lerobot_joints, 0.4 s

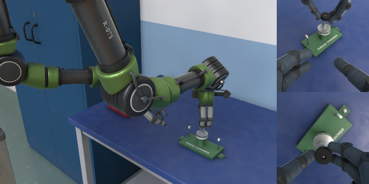R joints -2 14 74 33 -65 122, 592 -154 110, -1 0 -100, -63 -78 1, 18, tips 0 -19 144, 12 16 145, -12 17 146. L joints -20 -6 87 63 -66 28, 480 -57 130, 60 -51 -62, -65 -76 0, 34, tips 0 26 145, 12 -25 147, -12 -25 147. Torso joints 816. Base. Camera -198 -751 708, 57 69 -44, 76 -65 -3
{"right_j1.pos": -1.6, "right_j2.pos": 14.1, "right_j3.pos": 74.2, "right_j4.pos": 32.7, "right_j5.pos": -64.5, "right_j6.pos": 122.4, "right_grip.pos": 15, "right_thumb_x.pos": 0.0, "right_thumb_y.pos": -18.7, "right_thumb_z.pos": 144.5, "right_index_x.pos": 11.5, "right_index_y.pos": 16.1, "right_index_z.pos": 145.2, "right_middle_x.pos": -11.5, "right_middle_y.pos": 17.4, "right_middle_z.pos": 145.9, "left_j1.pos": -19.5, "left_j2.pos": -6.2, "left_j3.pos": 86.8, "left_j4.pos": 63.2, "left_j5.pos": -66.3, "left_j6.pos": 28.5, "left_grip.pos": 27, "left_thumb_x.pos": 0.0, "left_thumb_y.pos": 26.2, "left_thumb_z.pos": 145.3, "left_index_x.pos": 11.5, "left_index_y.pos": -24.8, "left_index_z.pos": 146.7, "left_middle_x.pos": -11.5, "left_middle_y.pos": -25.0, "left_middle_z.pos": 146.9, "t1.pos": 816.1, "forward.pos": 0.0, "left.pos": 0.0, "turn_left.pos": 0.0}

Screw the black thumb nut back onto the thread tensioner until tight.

{"right_j1.pos": -4.7, "right_j2.pos": 10.6, "right_j3.pos": 78.9, "right_j4.pos": 16.1, "right_j5.pos": -52.1, "right_j6.pos": 155.0, "right_grip.pos": 17, "right_thumb_x.pos": 0.0, "right_thumb_y.pos": -21.0, "right_thumb_z.pos": 144.7, "right_index_x.pos": 11.5, "right_index_y.pos": 18.2, "right_index_z.pos": 145.4, "right_middle_x.pos": -11.5, "right_middle_y.pos": 19.7, "right_middle_z.pos": 146.1, "left_j1.pos": -19.5, "left_j2.pos": -6.1, "left_j3.pos": 86.8, "left_j4.pos": 63.2, "left_j5.pos": -66.3, "left_j6.pos": 28.5, "left_grip.pos": 27, "left_thumb_x.pos": 0.0, "left_thumb_y.pos": 26.3, "left_thumb_z.pos": 145.2, "left_index_x.pos": 11.5, "left_index_y.pos": -25.3, "left_index_z.pos": 146.7, "left_middle_x.pos": -11.5, "left_middle_y.pos": -25.1, "left_middle_z.pos": 146.9, "t1.pos": 816.2, "forward.pos": 0.0, "left.pos": -0.1, "turn_left.pos": 0.0}
